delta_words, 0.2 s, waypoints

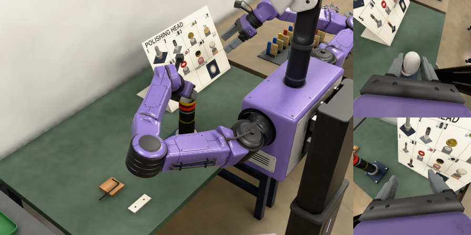R 202 958 1636, -70 71 -2, -3 0 100, 80. L 48 987 1342, 34 72 60, 87 0 -49, 46. Base. Camera 1215, 1 63 78, 100 -1 0

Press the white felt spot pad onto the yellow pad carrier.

R right 0 L right 0 tipaway 0 open 39 B500500500
